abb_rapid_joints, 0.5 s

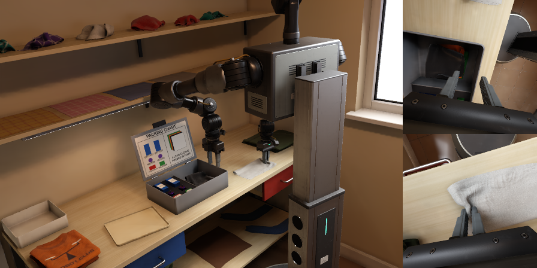R joints 64 19 -124 81 -42 -16 -39, 425 -176 793, -1 6 -100, -19 98 6, 10. L joints 73 30 -117 121 -66 -31 96, 341 214 932, 0 0 -100, -99 -15 0, 46. Torso joints 933. Base. Camera -1103 1082 1746, 81 -46 -36, -51 -86 -7
T_ROB_R: MoveAbsJ [64.0,18.6,-124.2,80.9,-41.8,-15.9,-39.0], vmax, fine, tool0;
T_ROB_R: g_MoveTo 9.9;
T_ROB_L: MoveAbsJ [72.9,30.4,-116.7,120.8,-66.0,-30.6,96.1], vmax, fine, tool0;
T_ROB_L: g_MoveTo 45.6;
Set_torso [932.6];
Set_base [0.0,0.0,0.0];

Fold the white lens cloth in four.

T_ROB_R: MoveAbsJ [63.6,18.6,-124.0,80.9,-41.0,-16.1,-39.4], vmax, fine, tool0;
T_ROB_R: g_MoveTo 5.0;
T_ROB_L: MoveAbsJ [72.9,30.4,-116.7,120.8,-66.0,-30.5,96.1], vmax, fine, tool0;
